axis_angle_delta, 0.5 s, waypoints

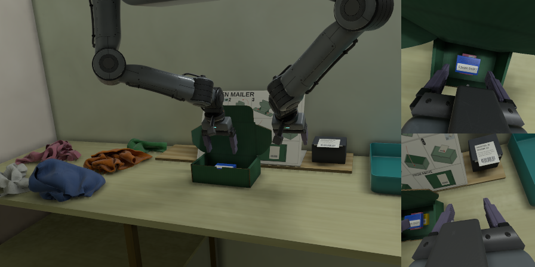R 211 -273 160, 67 0 -75, 1 -100 0, 70. L 196 -24 117, 31 0 -95, 1 -100 0, 87. Base. Camera -991 -504 525, 87 41 -26, 41 -91 -8

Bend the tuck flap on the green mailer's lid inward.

left position: 0.1 0.0 0.1; rotation: 0.95 -0.10 0.29 0.1
base: -0.2 0.0 0.0
